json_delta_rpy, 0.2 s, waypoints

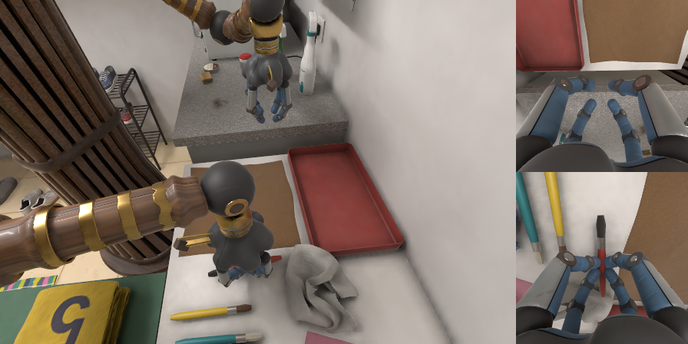R 706 -257 863, 1 0 -100, 26 96 0, 15, tips 0 -17 175, 18 1 176, 2 17 176, -17 -1 176. L 637 138 1011, 0 0 -100, -36 -93 0, 39, tips 0 30 179, 29 0 179, 0 -29 178, -30 0 179. Base. Camera 834 -444 1419, -26 62 -74, 94 33 -5

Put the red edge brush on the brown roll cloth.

{"right": {"position": {"x": -6.7, "y": 11.1, "z": 5.2}, "rotation": {"roll": -0.1, "pitch": 0.4, "yaw": -0.4}, "grip": 0.00, "thumb": {"thumb_x": 1.0, "thumb_y": 4.0, "thumb_z": -2.0}, "index": {"index_x": -8.0, "index_y": -9.0, "index_z": -4.0}, "middle": {"middle_x": -8.0, "middle_y": -7.0, "middle_z": -4.0}, "ring": {"ring_x": 6.4, "ring_y": 6.1, "ring_z": -3.4}}, "left": {"position": {"x": 0.4, "y": -0.2, "z": -0.7}, "rotation": {"roll": 0.0, "pitch": 0.0, "yaw": -0.6}, "thumb": {"thumb_x": 0.0, "thumb_y": -0.4, "thumb_z": -0.6}, "index": {"index_x": 0.4, "index_y": 0.0, "index_z": -0.2}, "middle": {"middle_x": 0.0, "middle_y": -0.3, "middle_z": 0.1}, "ring": {"ring_x": -0.3, "ring_y": 0.0, "ring_z": -0.2}}}
